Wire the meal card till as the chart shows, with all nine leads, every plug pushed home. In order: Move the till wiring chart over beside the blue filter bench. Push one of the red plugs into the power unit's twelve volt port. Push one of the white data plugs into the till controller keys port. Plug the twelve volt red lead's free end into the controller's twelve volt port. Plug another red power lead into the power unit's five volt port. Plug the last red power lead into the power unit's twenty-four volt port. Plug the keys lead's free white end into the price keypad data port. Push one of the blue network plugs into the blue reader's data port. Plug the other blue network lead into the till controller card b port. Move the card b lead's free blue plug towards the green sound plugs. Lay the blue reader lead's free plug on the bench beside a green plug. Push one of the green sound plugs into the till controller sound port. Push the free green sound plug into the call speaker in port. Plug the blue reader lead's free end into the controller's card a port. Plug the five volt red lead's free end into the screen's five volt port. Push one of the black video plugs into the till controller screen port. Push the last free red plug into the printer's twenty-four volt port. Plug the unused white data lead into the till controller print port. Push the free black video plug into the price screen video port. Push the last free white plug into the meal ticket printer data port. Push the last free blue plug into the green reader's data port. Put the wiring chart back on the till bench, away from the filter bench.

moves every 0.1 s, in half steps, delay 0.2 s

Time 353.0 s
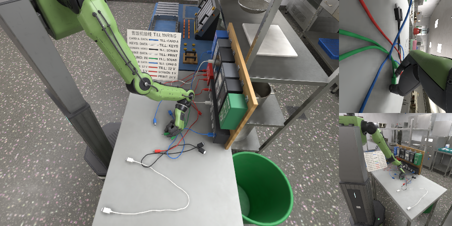C551 R506696372429565472535497406010t514529624i515565625m506544574r490540566e476622387

hold
Rt502500501
Ri500499500
R500498500501498502500
R502492499501496508500t502499500
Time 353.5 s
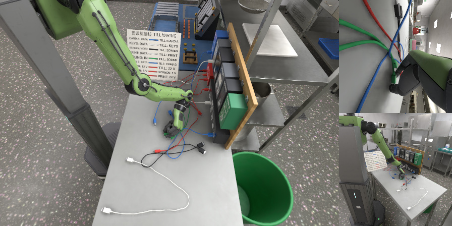C551 R505696372429565472535497406009t514530625i515565625m506544574r490540566e475622386

R504484498502498514500
R506478500496510521500
R507476497492524527500t499500500
R507470497494530526500t499497500i500503500
R508464499496528521500
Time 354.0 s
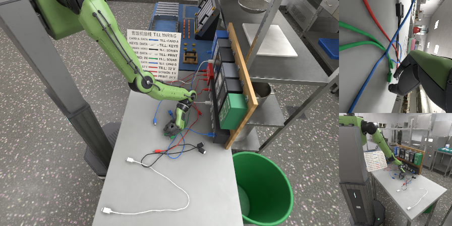C551 R506691371418552477528501404010t516529625i515564625m506544574r490540566e482619392

R518466497499516509500
R544478486501494487500
R556490483504476472500
R542498491506464474500
R518502501510460476500
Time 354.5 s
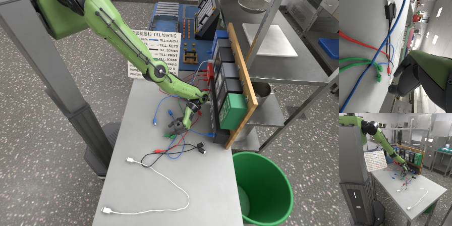C551 R513684370415550482521500402014t515526625i515567625m506544574r490540566e492613397

R494502507509462475500
R478496509507466471500
R463490515510470468500
R458492520512478471500
R467512518507496491500
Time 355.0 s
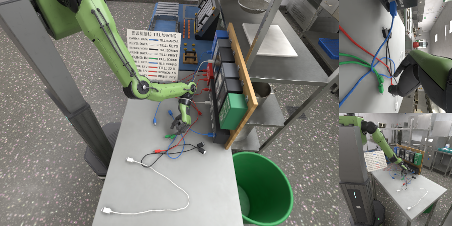C551 R515685370441571462553497415014t515526625i515567625m506544574r490540566e475618376

R483530516501510508500
R496524512499510509500
R500508506500504504500
hold
hold
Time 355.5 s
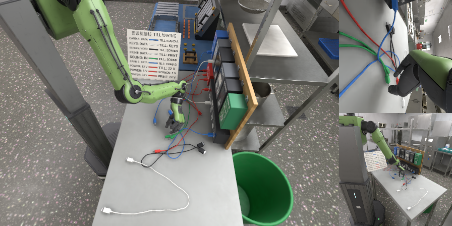C551 R509688373445575464553498415014t515526625i515567625m506544574r490540566e468620372

hold
R505502502t500503500
R528510510504496505500t500505499i500498500
R547518515510494509500t501513497i502490498m500500498r500500498
R537524511509496507500t500503499i500498499m499500500r500499500
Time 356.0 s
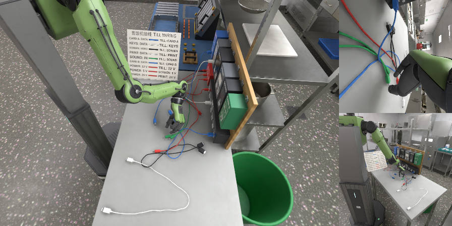C551 R510689373444575464554499416013t515527625i515567625m506544574r490540566e468620373

R512528504507498501500t501510497i501491497m500500499r500500498
R500524500t500495501i499504501m500500501r500500501
R497516499504500498500t500503500i500496500m500500499r500501500
R498510494t500509497i501491497m500500497r500501498
R499506487500500500500t499495501i499504501m500500501r500500501
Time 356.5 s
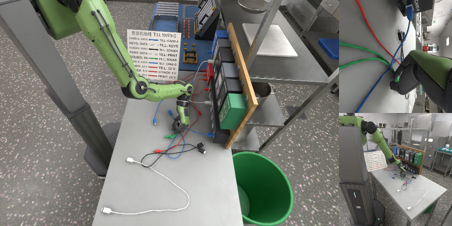C551 R516695375443575468556507417003t516535623i516561624m506544573r490540565e473621380

R502502484498500501500i498509502
R500502480498500501500i498513504
R486502478496500502500i498511503
R470504476494500502500i498510503
R461504475494500502500
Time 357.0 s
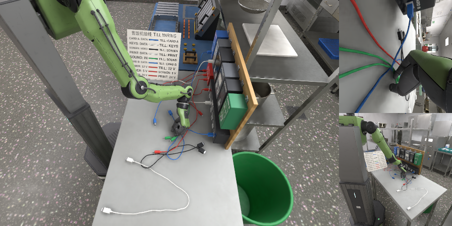C551 R515695371442574466556505417008t515530624i515563625m506544574r490540566e472620378

R462504477495498504500i499505501
R475504487
R490504496i500501499
R496504500500502500500i500499499
R498504501i500498499
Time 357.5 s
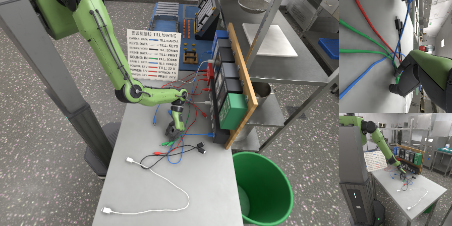C551 R509696367441572463557504418012t515529624i514569627m506544574r490540566e468620373

Ri500497499
Ri500496499
Ri501496499
Ri500496499
Ri500496500
